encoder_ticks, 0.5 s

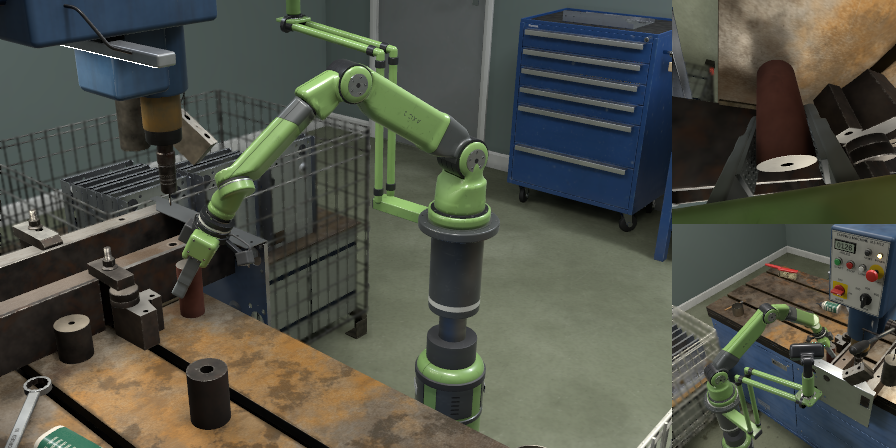R joints 16 51 78 -42 38 54, 546 -230 51, 27 -38 -88, 82 58 0, 44. Camera 1301 859 736, -67 -63 -40, -68 73 -1
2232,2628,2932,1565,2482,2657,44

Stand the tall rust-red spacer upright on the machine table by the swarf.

2233,2634,2936,1560,2472,2668,79
